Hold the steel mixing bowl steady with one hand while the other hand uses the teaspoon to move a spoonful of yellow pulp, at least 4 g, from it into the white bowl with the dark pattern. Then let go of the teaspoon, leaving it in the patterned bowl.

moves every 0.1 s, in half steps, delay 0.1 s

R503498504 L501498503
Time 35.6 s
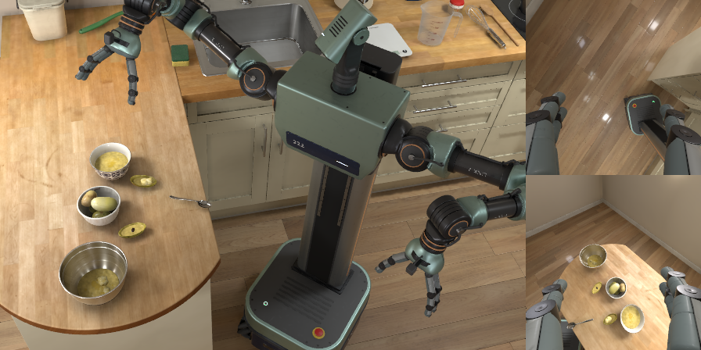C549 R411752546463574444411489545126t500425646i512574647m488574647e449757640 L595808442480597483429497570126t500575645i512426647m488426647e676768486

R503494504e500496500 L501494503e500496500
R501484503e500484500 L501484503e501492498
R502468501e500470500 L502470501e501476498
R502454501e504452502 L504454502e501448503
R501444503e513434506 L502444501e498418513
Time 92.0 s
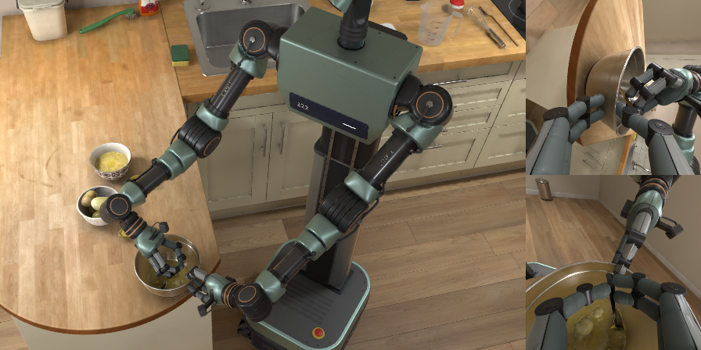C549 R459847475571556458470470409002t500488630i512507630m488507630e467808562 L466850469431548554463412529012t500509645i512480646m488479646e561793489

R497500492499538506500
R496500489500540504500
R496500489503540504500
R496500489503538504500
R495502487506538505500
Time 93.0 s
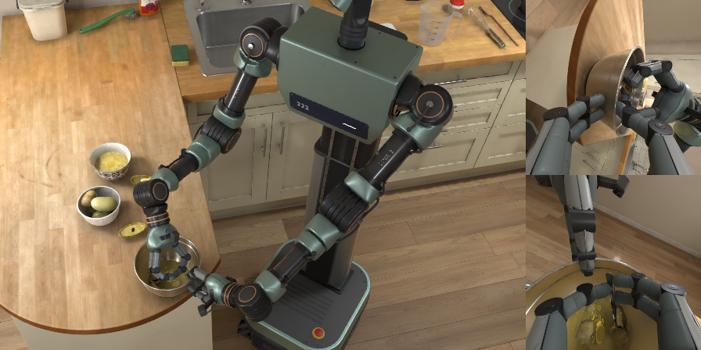C549 R454850469526570433422474442002t500488630i512507630m488507630e481819575 L466850469431548554463412529012t500509645i512480646m488479646e560793489

R500502513527494490500
R507502514528480493500
R514504513527474499500
R516506512527474508500
R521510512525476516500
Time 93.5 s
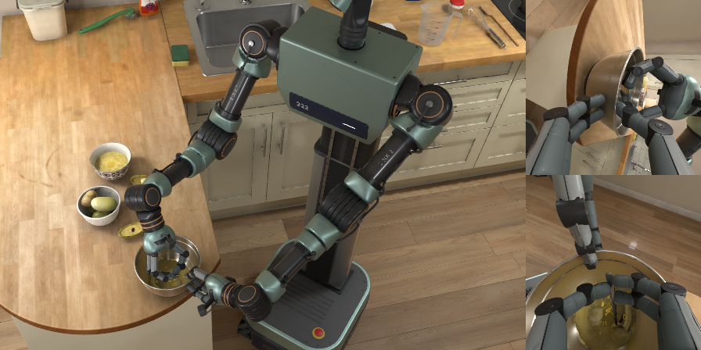C549 R454852472533582454426493433002t500488630i512507630m488508631e478815565 L466850469431548554463412529012t500509646i512480646m488479646e560793489

R523512513524478520500
R519506511524486520500
R510494507525496516500
R501482498524510509500
R492474489521524503500
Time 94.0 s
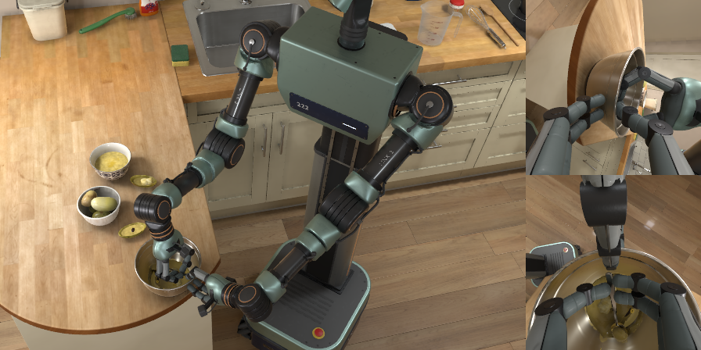C549 R458854475525595480437500422002t500488630i512507630m488508630e484813555 L466850469431548554463412529012t500509646i512480646m488479646e561793489

R489474486519532502500
R491476487518532504500
R495474491514528507500
R496468494510522507500
R495462497505518504500
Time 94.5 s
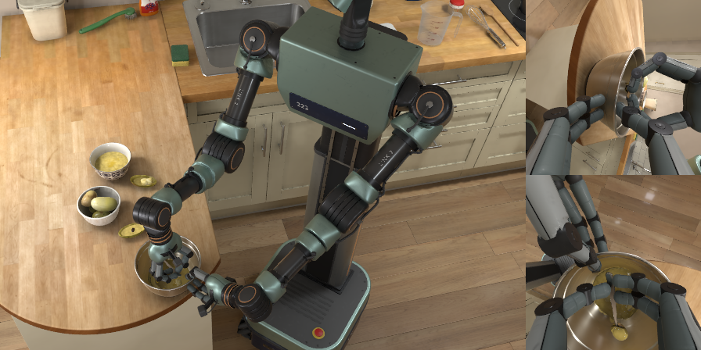C549 R455848472518598491420509441002t500488630i512507630m488508630e484807546 L466850469431548554462412529012t500509646i512480646m488479646e561793489

R492460498500518500500
R489466495504522502500
R489476486509530504500
R491486482511528505500
R493488486509524504500
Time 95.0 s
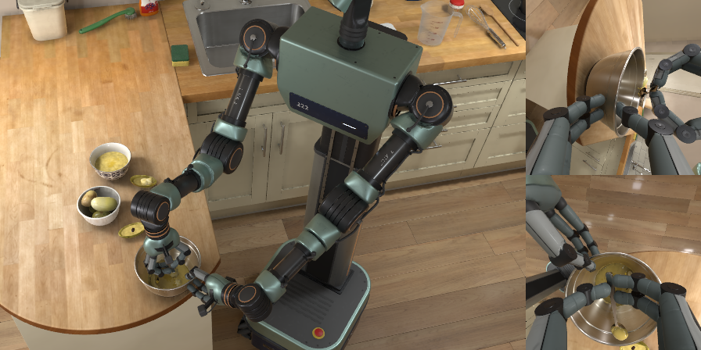C549 R452840470513599493409509459002t500488630i512507630m488508630e483803541 L466850469431548554463412529012t500509646i512480646m488479646e561793489

R496492494505514503500 Lt500494497i500501500
hold
hold
hold
hold
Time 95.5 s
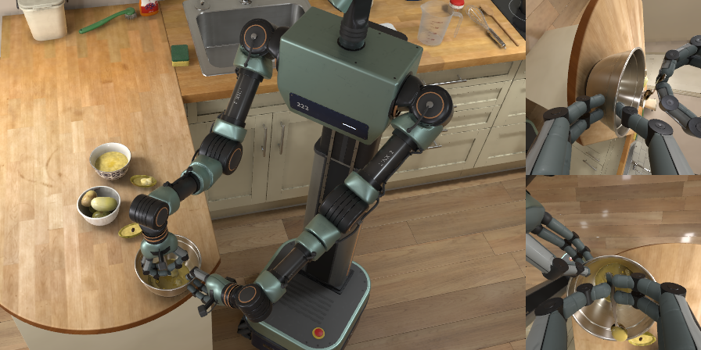C549 R451839468511599496405509470002t500488630i512507630m488508630e482800538 L466850469431548554462412529012t500508645i512480646m488479647e561793489

hold
hold
hold
hold
hold
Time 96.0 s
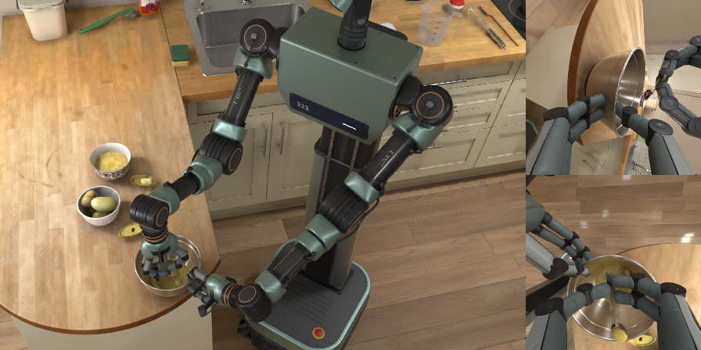C549 R451839468511599496405509470002t500488630i512507630m488508630e482800538 L466850469431548554462412529012t500508645i512480646m488479647e561793489

R496496503499500502500
R490492506500498504500
R478488509503494508500t500504497i500500501
R467488513506492512500
R453488520508490515500
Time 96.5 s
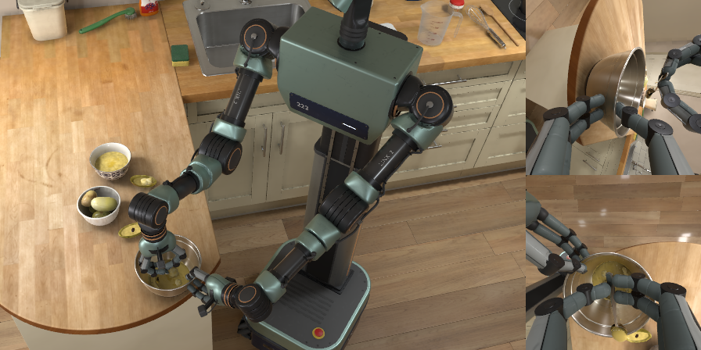C549 R448838469508600496405506468002t500488630i512507630m488508630e482800538 L466850469431548554462412529012t500508645i512480646m488479647e561793489

R442492525510490516500
R434494533510488516500
R428498539508486515500
R433502548507484512500
R437506554507486508500
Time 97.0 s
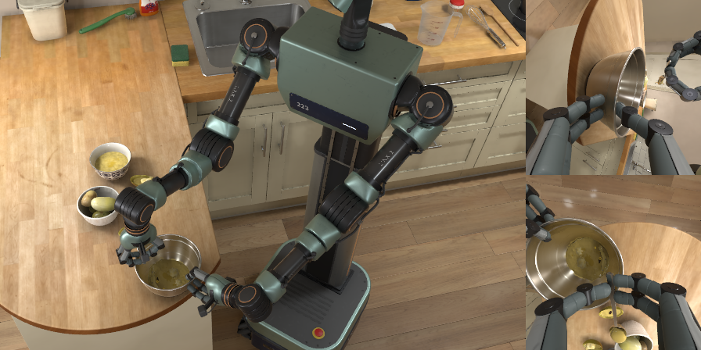C549 R431837476494600505409497459002t500488630i512507631m488508630e475798540 L466850469431548554462412529012t500508645i512480646m488479647e561793489

R438508561506484505500
R443508564503484504500
R444508571502484501500
R451506572500484500500
R455504576500484500500
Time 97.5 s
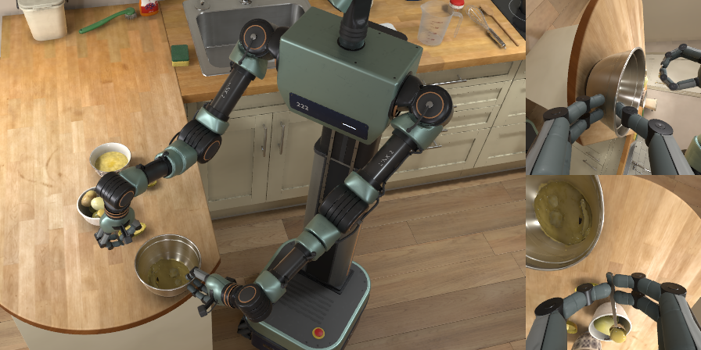C549 R415839492489599507416495446002t500488630i512507631m488508630e466801551 L466850469431548554462412529012t500508645i512480646m488479647e561793489

R462502580500488500500
R469500580498492499500
R473498585498494499500
R481494586t500504498i500499499
R489492588
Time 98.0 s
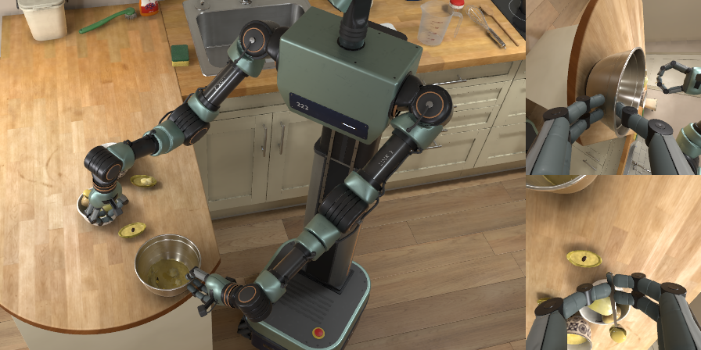C549 R404840513489599505422495437002t500488630i512507631m488508630e457804572 L466850469431548554462412529012t500508645i512480646m488479647e561793489

R499492586501504498500
R507496588504508497500
R515502585504512495500
R520508580508516493500
R520518574509520491500
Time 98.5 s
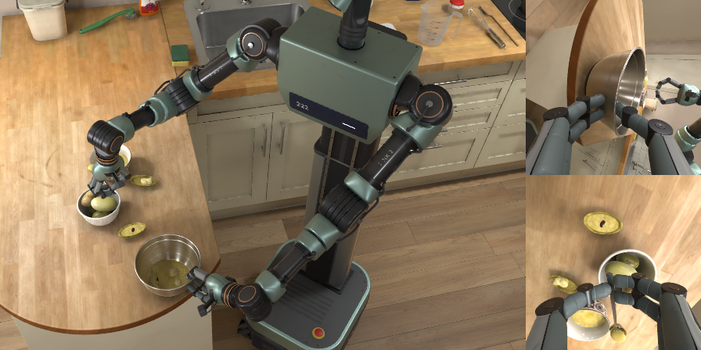C549 R404840536491599507419497441002t500488630i512507630m488508630e450800598 L466850469431548554462412529012t500508645i512480646m488479647e561793489

R518526564509520491500
R515528552509516491500
R513526542507514490500
R508520526505510494500
R505516518504506497500
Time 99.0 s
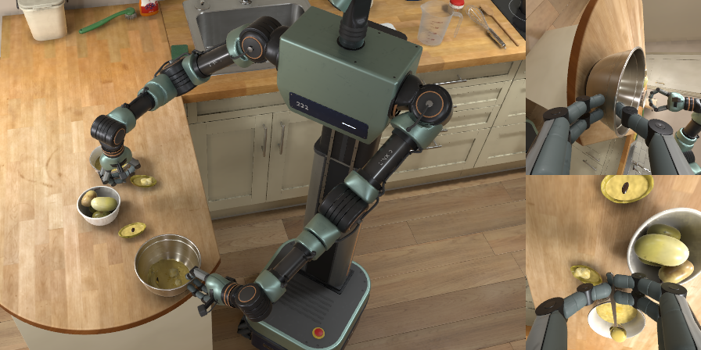C549 R408847552501599515411508455002t500489630i512507630m488508630e449795611 L466850469431548554462412529012t500508645i512480646m488479647e561793489

R505508509
hold
R502496501500500500500
hold
hold
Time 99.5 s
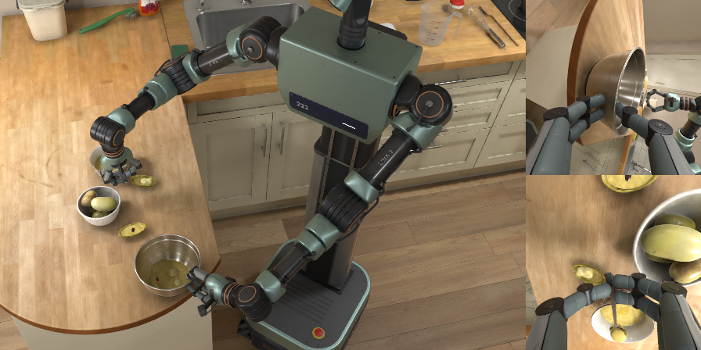C549 R408849554503599517410510457002t500489630i512507630m488508630e449795612 L466850469431548554462412529012t500508645i512480646m488479647e561793489

R503496504495500497500
R500494504489500495500
R498490510483500490500
R497488512476500486500
R494488513470500484500
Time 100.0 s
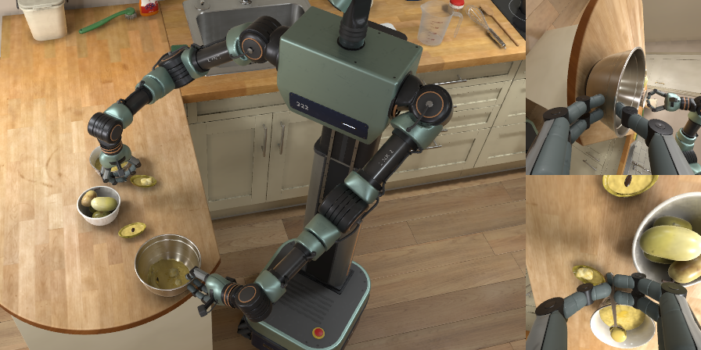C549 R408848555507599509411511456002t500489630i512507630m488508630e447790616 L466850469431548554462412529012t500508645i512480646m488479647e561793489

R494486513467500480500
R493488514467500480500
R495494515468500483500
R495502515468500483500
R495506515472500485500
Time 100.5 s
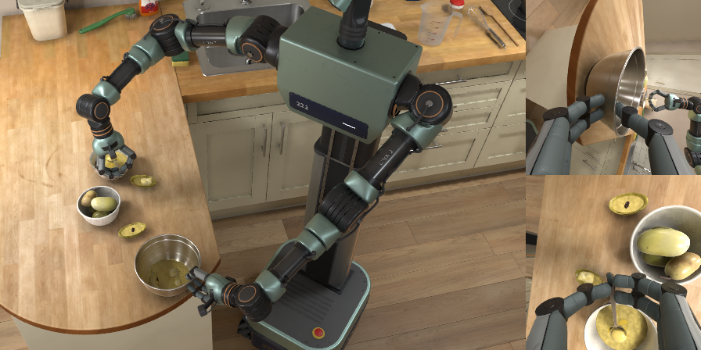C549 R406846557524595482413513453002t500489630i512507630m488508630e441769628 L466850469431548554462412529012t500508645i512480646m488479647e561793489

R496508514478502490500
R500506509486500493500
R502502505493500497500
hold
R505496503500500500500
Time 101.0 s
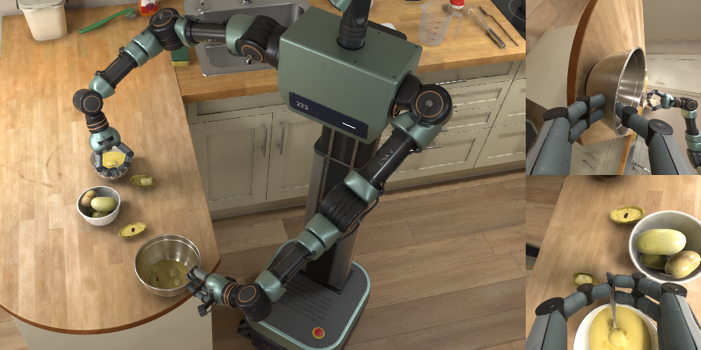C549 R404849559532588466414512451002t500489630i512508630m488507630e441767629 L466850469431548554462412529012t500508645i512480646m488479647e561793489

hold
hold
hold
hold
hold
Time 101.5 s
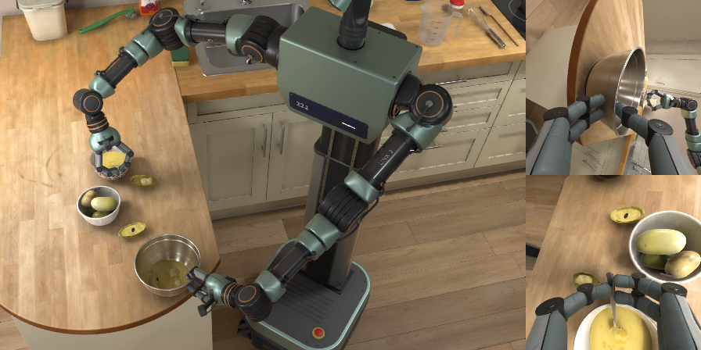C549 R404848559532588465414512451002t500489630i512508630m488507630e441767629 L466850469431548554462412529012t500508645i512480646m488479647e561793489

R505496503
hold
R505496503
hold
hold
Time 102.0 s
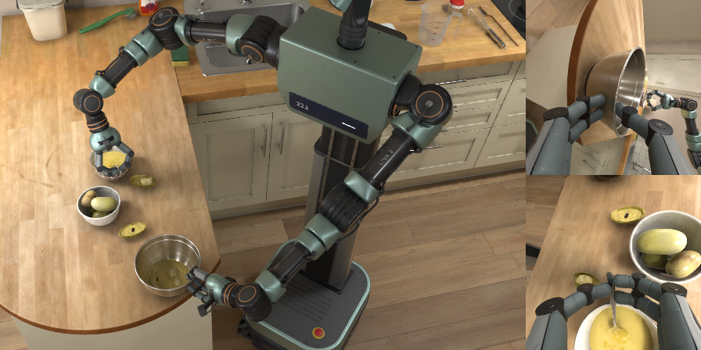C549 R405848559532588466414512451002t500489630i512508630m488507630e441767629 L466850469431548554462412529012t500508645i512480646m488479647e561793489

Rt500503498i500500501m500499500
Rt500501499i500499500
Rt500499500i500501500m500501500
Rt500497500i500502500m500502500
Rt500496500i500504500m500504500
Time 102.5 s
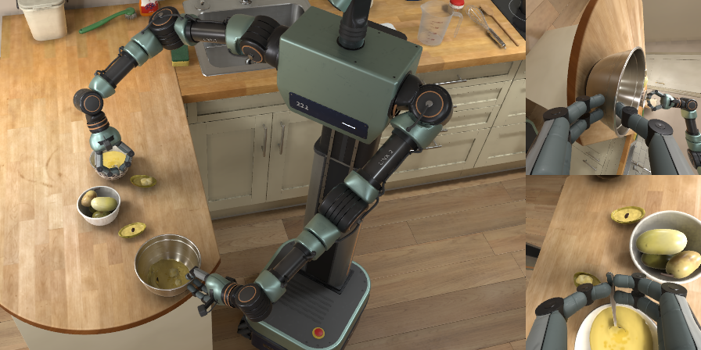C549 R405848559532588466414512451002t500488630i512508630m488508631e441767629 L466850469431548554462412529012t500508645i512480646m488479647e561793489

Rt500495500i500506500m500506500
Rt500489500i500513500m500513500
Rm500512500
Rt500494499
Ri500504500 Lt500496498m500503499
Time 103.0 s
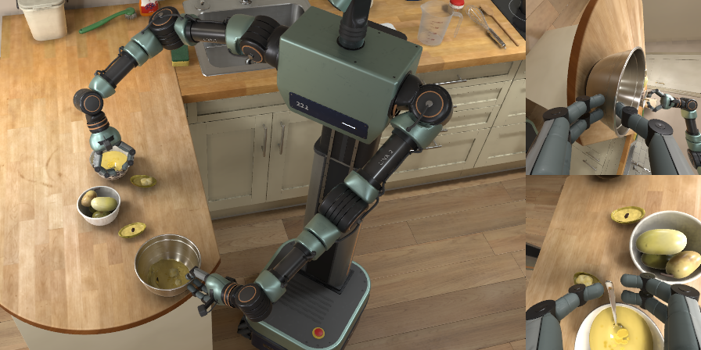C549 R405848559532588466414512451024t500478630i512519630m488519630e441767629 L466850469431548554462412529012t500508645i512480646m488479647e561793489

hold
hold
hold
hold
hold
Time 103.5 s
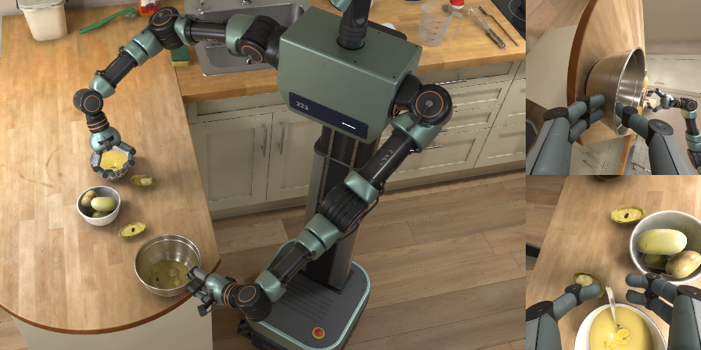C549 R405848559532588466414512451030t500476629i512523630m488523631e441767629 L466850469431548554462412529012t500509645i512480646m488479646e561793489

hold
hold
hold
R504490500
R503482499
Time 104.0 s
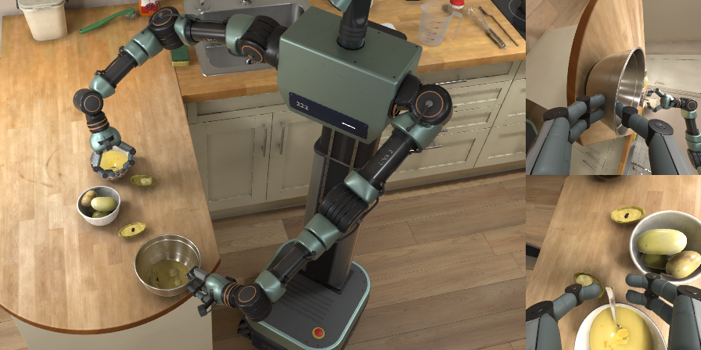C549 R405848559532588466414512451030t500476629i512523630m488523631e441767629 L466850469431548554462412529012t500509645i512480646m488479646e561793489

R502472496
R503464493500498500500
R510460483501494503500
R520462472499490506500
R538472456498482514500
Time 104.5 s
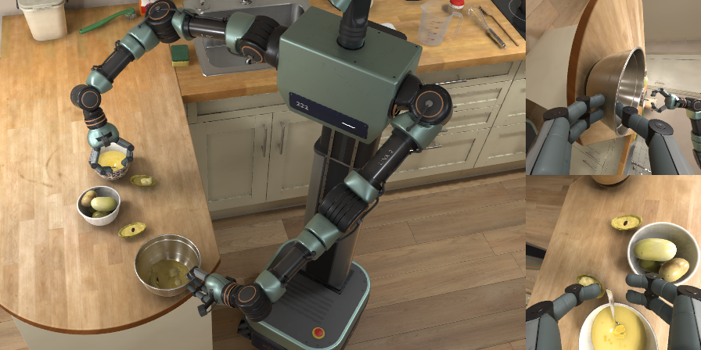C549 R405842557532589467415512449030t500476629i512523630m488523631e439759629 L466850469431548554462412529012t500509645i512480646m488479646e561793489

R554486446498476519500
R563494441496474522500
R564500440493476525500
R565502442489478528500
R566502445486478529500
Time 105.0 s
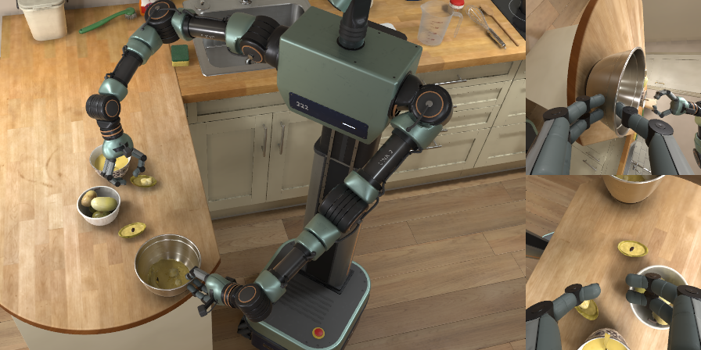C549 R417839542522593470426496433030t500476629i512523630m488523631e439762628 L466850469431548554462412529012t500509645i512480646m488479646e561793489

R567500447485478528500
R563498450485480528500
R562498452483482527500
R561500456483482527500
R560500457482484529500
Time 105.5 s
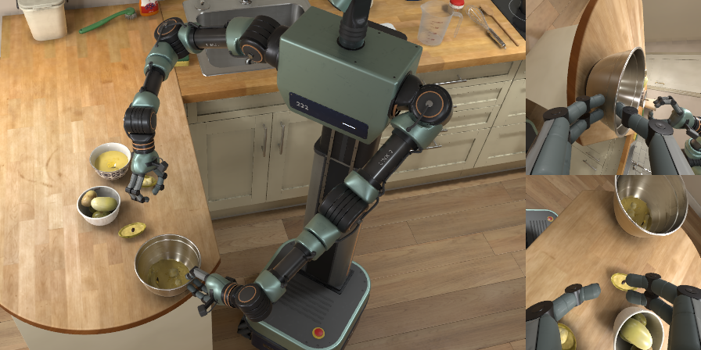C549 R433840528505591459444469423030t500476629i512523630m488523631e445777629 L466850469431548554462412529012t500509645i512480646m488479646e561793489

R560498457480484528500
R559498459478486527500
R561498460477488529500
R557498463480490528500
R554496466482490525500
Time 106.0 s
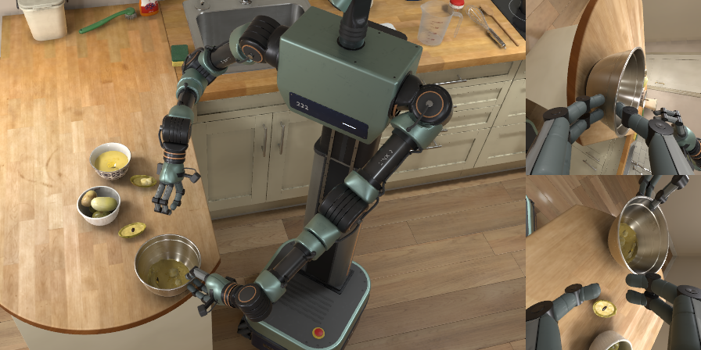C549 R448840516489581443466443425030t500476629i512523630m488523631e467803627 L466850469431548554462412529012t500509645i512480646m488479646e561793489

R541496475487492518500
R527498484490494513500
R514500493495498506500
hold
hold
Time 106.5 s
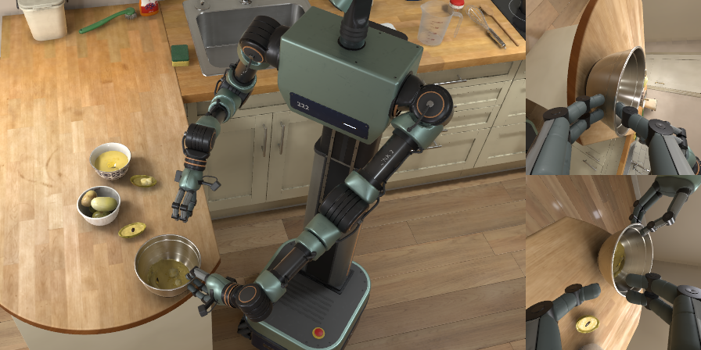C549 R457839509481572433480431431030t500476629i512523630m488523631e490816623 L466850469431548554463412529012t500509645i512480646m488479646e560793489

hold
hold
R503498499
R501498498
hold
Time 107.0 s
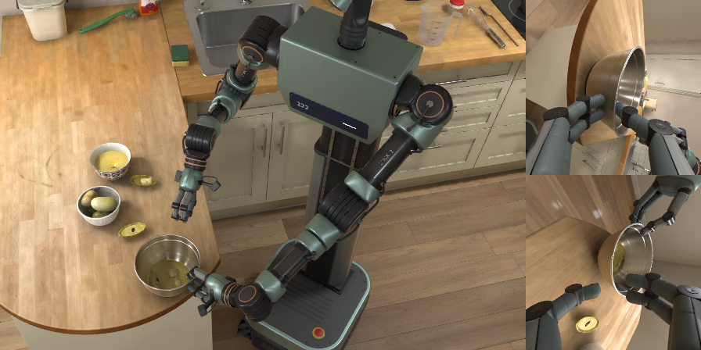C549 R457839509481572433480431431030t500476629i512523630m488523631e491816622 L466850469431548554462412529012t500509645i512480646m488479646e560793489

hold
hold
Rt500498502i500502502m500502502
Rt500489511i500513511m500513511
Rt500472517i500531517m500531517
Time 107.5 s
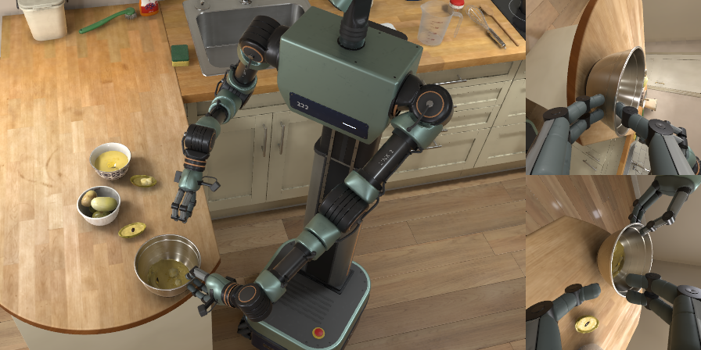C549 R457839509481572433480431431031t500475630i512523631m488523631e490816622 L466850469431548554462412529012t500509645i512480646m488479646e560793489

Rt500461515i500539514m500539514
Rt500466506i500533505m500533505
Rt500476499i500518500m500518500
Ri500512498m500511498
Ri500507499
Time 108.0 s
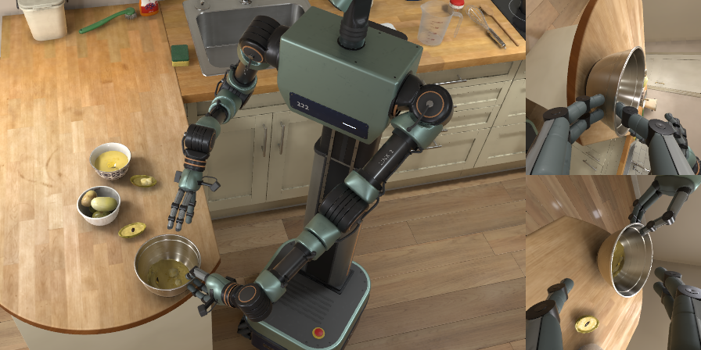C549 R457840509481572433480431431119t500431647i512567648m488567648e490816622 L466850469431548554462412529012t500509645i512480646m488479646e560793489

Rt500498499m500504499
Rt500505500i500494500m500495500
R502500501t500512500i500488500m500488500
R503504499t500512500i500488500m500488500
R502508496t500509500i500489500m500489500
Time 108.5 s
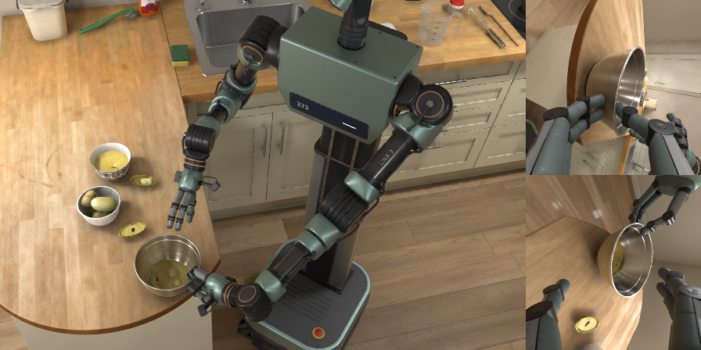C549 R457840509481572433480431431118t500432646i512567647m488567647e490816622 L466850469431548554462412529012t500509645i512480646m488479646e560793489

R501510494t500507500i500489500m500489500
R501512494i500489500m500489500
R502514496t500505500i500489500m500489500
R500514496t500506500i500489500m500489500
R501514494t500508500i500489500m500489500
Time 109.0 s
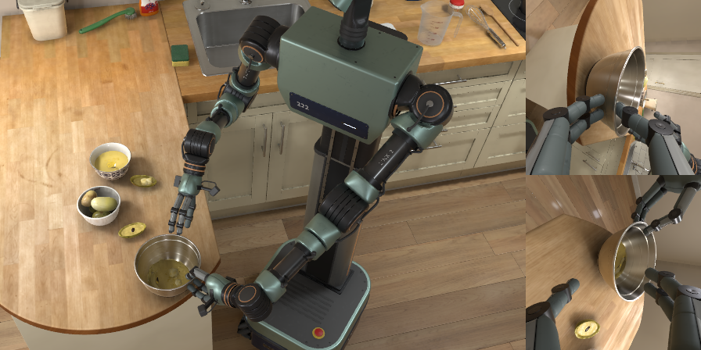C549 R456843507481572433480431431089t500444646i512550647m488549647e493818620 L466850469431548554462412529012t500509645i512480646m488479646e560793489

R501512494499500502500t500509500i500488500m500488500
R501512494t500509500i500488500m500488500
R499514493t500509500i500488500m500488500
R498514490t500508500i500495500m500495500
R499514488t500509500i500495500m500496500
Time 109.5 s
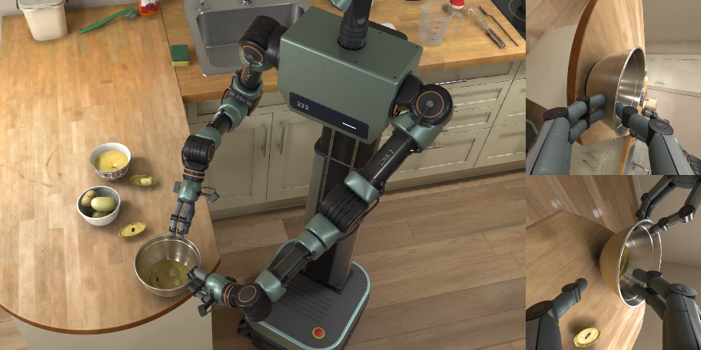C549 R456847506481572433481430431060t500456646i512533647m488532647e497820617 L466850469431548554462412529012t500509645i512480646m488479646e560793489

R500516487t500511500
R501514489t500501499i500497499m500497499
R500512491t500505499i500495499m500495499
R499508493i500499500m500499500
R500504496t500508499i500497500m500497500
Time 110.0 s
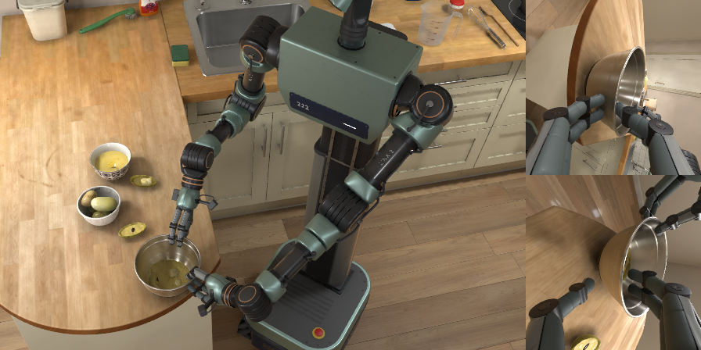C549 R455852502481572433481430431043t500466645i512527646m488527646e499821612 L466850469431548554462412529012t500509645i512480646m488479646e560793489

Rt500503500i500502500m500502500 Lt500495498i500503499m500501500
Rt500502500
Ri500502500m500502500
hold
hold
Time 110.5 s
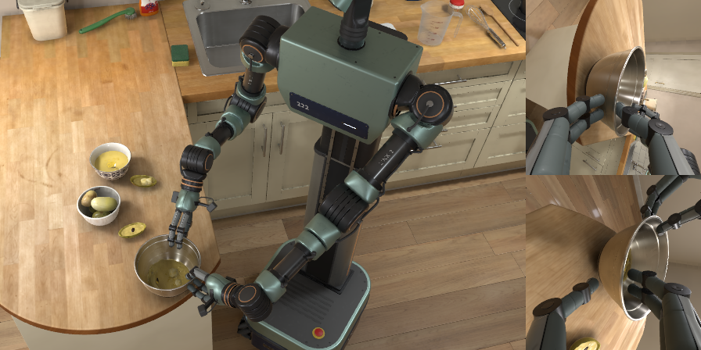C549 R455852502481572433481430431040t500471645i512528646m488528646e500822612 L466850469431548554462412529012t500508645i512480646m488479646e560793489

Rt500504500i500495500m500495500 Lt500497499i500501500
Lt500501500i500500501m500501500
Rt500504500 Lt500502500i500498500m500498500
Rt500504500i500496500m500496500 Lt500503500i500497500m500497500
Rt500504500i500496500m500496500 Lt500503500i500495500m500495500
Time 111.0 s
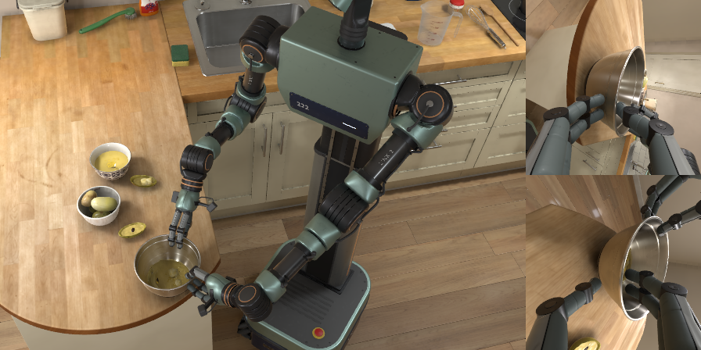C549 R454852502481572433481430431032t500475645i512524646m488524646e500822612 L466850469431547554463412529014t500510646i512480646m488479646e560793489

Rt500504500i500496500m500496500 Lt500511500i500492500m500492500
Rt500504500i500496500m500496500 Lt500522500i500484500m500484500
Rt500504500i500496500m500496500 Lt500524499i500481500m500482500
Rt500504500i500496500m500496500 Lt500518499i500488500m500488500
Rt500504500i500496500m500496500 Lt500509500i500496500m500496500
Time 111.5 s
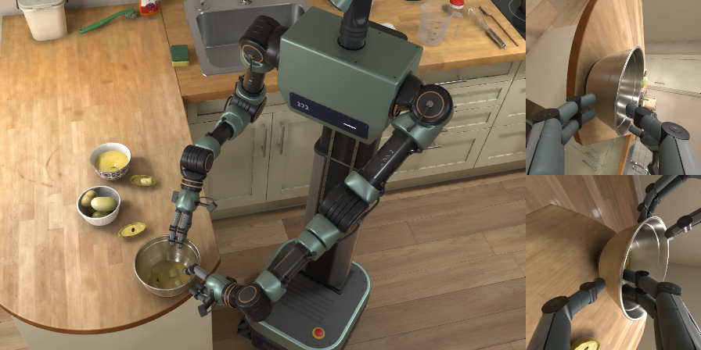C549 R455852502481572433481430431020t500481645i512518646m488518646e500822612 L466850469431547555463412529049t500530646i512464646m488464647e561793489

Rt500504500i500496500m500496500 Li500502500m500502500
Rt500504500i500496500m500496500
Rt500504500i500496500m500496500
Rt500504500i500496500m500496500
Rt500499500i500495500m500495500
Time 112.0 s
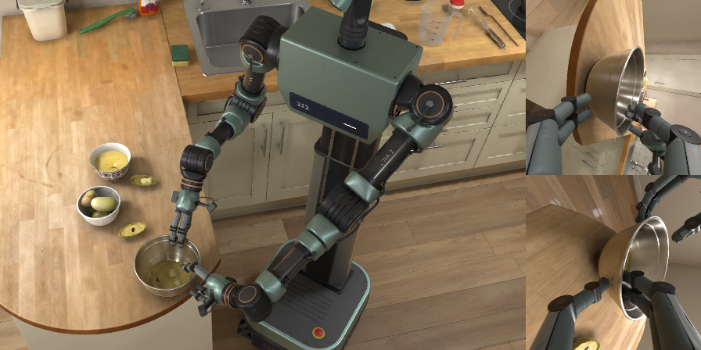C549 R455852502481572433481430431009t500486645i512512646m488512646e500821612 L466850469431547554463412529061t500539646i512461646m488461646e561793489

Ri500495500m500495500
Ri500495500m500495500
Rt500501500i500499500m500500499
Rt500513495i500492496m500492496
Rt500525487i500483490m500483490
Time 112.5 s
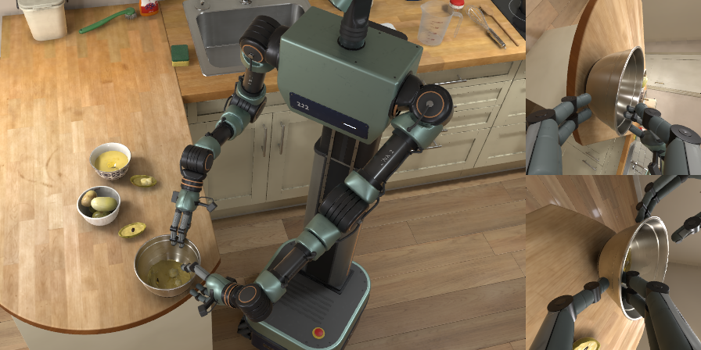C549 R454852501481572433481430431005t500486645i512507647m488507647e499822612 L466850469431547555463412529061t500539646i512461646m488461647e561793489

Rt500531480i500476485m500476486
Rt500528482
Ri500476486m500476487
hold
hold
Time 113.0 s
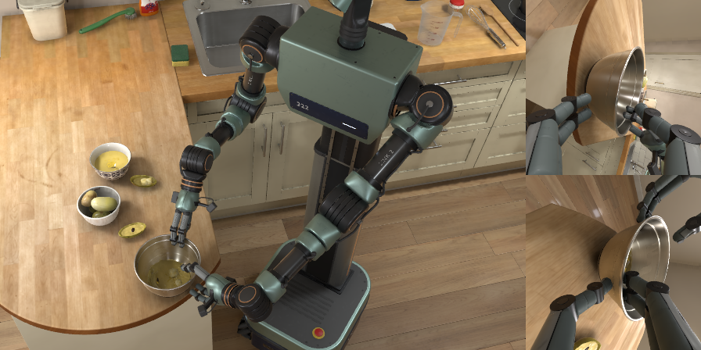C549 R454853502481572433481431431000t500491643i512506645m488506645e500822612 L466850469431547554463412529061t500539646i512461646m488461647e561793489

hold
hold
hold
L506496501
hold
